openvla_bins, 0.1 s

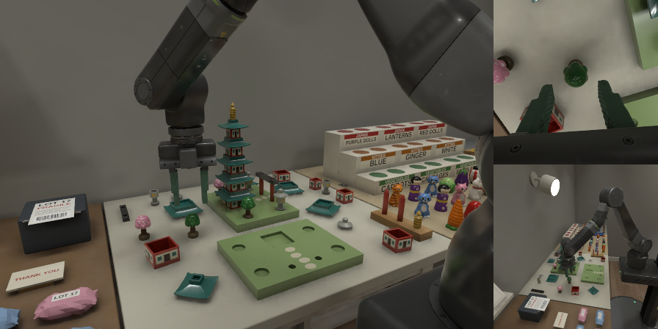R -118 71 671, 2 96 27, 98 -7 19, 46. Base. Camera 333, -2 -96 -26

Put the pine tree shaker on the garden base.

128 137 131 128 128 128 107 128 128 128
